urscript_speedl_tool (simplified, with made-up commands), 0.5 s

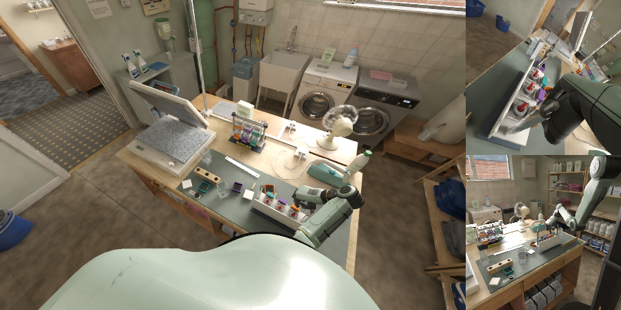R 334 809 327, 0 100 0, -77 0 63, 0, tips 27 53 96, 23 57 149, 8 52 90, -14 49 80. Base. Camera 944, 0 78 63, 100 0 0

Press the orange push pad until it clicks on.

speedl(in_tool([-0.001, 0.000, 0.011, 0.00, 0.00, 0.00]), a=5)
rq_move(255)
set_thumb([0.000, 0.000, 0.000])
set_index([0.000, 0.000, 0.000])
set_middle([0.000, 0.000, 0.000])
set_ring([0.000, 0.000, 0.000])
set_base([0.000, 0.000, 0.000])
